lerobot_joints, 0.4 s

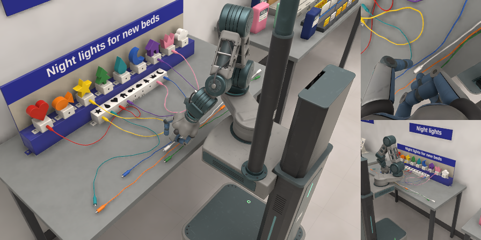R joints 31 -136 11 143 28 21 -88, 282 197 52, 42 16 -90, -91 2 -42, 18, tips 0 -39 157, -16 0 127, 0 -2 144, 22 0 96. Torso joints 575. Base. Camera -391 924 1056, 49 -56 -67, -75 -66 0
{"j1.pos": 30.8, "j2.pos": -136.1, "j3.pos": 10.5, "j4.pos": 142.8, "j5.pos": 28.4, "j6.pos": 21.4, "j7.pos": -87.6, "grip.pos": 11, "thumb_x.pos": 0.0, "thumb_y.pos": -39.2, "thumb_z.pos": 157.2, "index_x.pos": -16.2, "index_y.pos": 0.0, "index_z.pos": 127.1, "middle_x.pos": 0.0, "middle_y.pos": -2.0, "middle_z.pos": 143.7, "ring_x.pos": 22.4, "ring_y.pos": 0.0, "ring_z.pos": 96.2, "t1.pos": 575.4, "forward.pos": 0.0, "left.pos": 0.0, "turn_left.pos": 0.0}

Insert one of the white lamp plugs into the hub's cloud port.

{"j1.pos": 28.5, "j2.pos": -135.2, "j3.pos": 15.7, "j4.pos": 140.3, "j5.pos": 29.2, "j6.pos": 22.2, "j7.pos": -85.9, "grip.pos": 2, "thumb_x.pos": 0.0, "thumb_y.pos": -39.8, "thumb_z.pos": 156.6, "index_x.pos": -17.2, "index_y.pos": 0.0, "index_z.pos": 127.1, "middle_x.pos": 0.0, "middle_y.pos": -10.0, "middle_z.pos": 136.4, "ring_x.pos": 23.4, "ring_y.pos": 0.0, "ring_z.pos": 98.7, "t1.pos": 575.4, "forward.pos": 0.0, "left.pos": 0.0, "turn_left.pos": 0.0}
